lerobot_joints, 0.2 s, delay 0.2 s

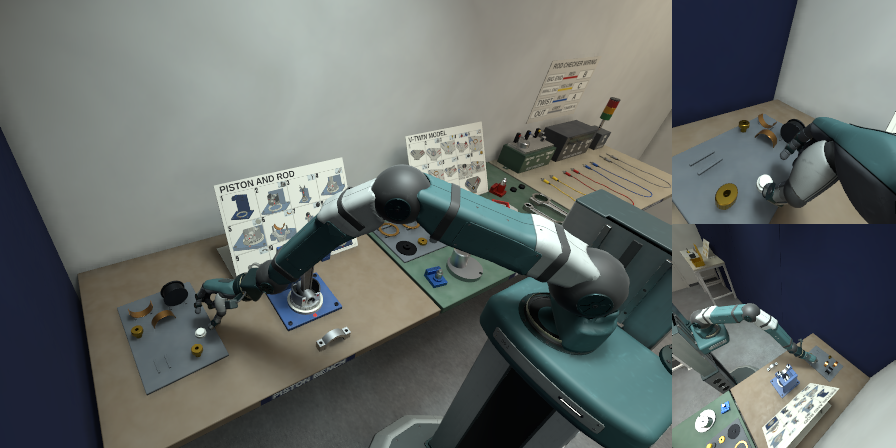R joints 47 69 77 -16 36, 577 -503 70, 45 3 -89, 26 -96 10, 25, tips 15 19 125, 15 75 125, 6 43 74. Torso joints 796. Base. Camera 690 140 856, -47 -64 -61, -85 52 10
{"j1.pos": 46.8, "j2.pos": 69.3, "j3.pos": 77.4, "j4.pos": -15.7, "j5.pos": 35.6, "grip.pos": 26, "thumb_x.pos": 15.0, "thumb_y.pos": 19.1, "thumb_z.pos": 124.6, "index_x.pos": 15.1, "index_y.pos": 74.8, "index_z.pos": 125.3, "middle_x.pos": 6.0, "middle_y.pos": 43.4, "middle_z.pos": 73.9, "t1.pos": 796.3, "forward.pos": 0.0, "left.pos": 0.0, "turn_left.pos": 0.0}

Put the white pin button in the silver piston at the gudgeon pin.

{"j1.pos": 47.5, "j2.pos": 70.3, "j3.pos": 82.7, "j4.pos": -29.1, "j5.pos": 50.3, "grip.pos": 26, "thumb_x.pos": 15.2, "thumb_y.pos": 19.4, "thumb_z.pos": 124.6, "index_x.pos": 14.8, "index_y.pos": 75.3, "index_z.pos": 125.6, "middle_x.pos": 5.8, "middle_y.pos": 44.1, "middle_z.pos": 73.3, "t1.pos": 796.3, "forward.pos": 0.1, "left.pos": 0.0, "turn_left.pos": 0.0}
